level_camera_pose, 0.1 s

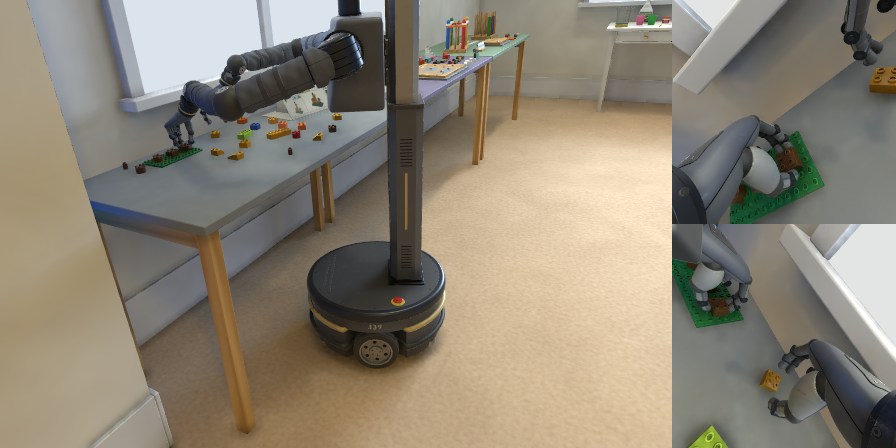R -487 439 1851, 0 100 1, -100 0 -3, 46, tips 15 16 124, 23 77 125, 6 77 125, -10 41 66, -21 40 59. L -572 480 1678, -2 100 -1, 88 1 -47, 30, tips 15 -22 124, 24 -67 126, 7 -67 125, -10 -43 55, -22 -42 51. Base. Camera 1266, -3 44 90, 100 6 0
R378610713500600501400500497046t500500500i500500500m500500500r500500500l500500500 L357620670498600499588501453030t500500500i500500500m500500500r500500500l500500500 B500500500

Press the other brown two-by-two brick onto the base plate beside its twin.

R374613714500600500400500492046m500499500l499500499 L357616669497600499588502453037t500504500i500493500m500494500r500501500
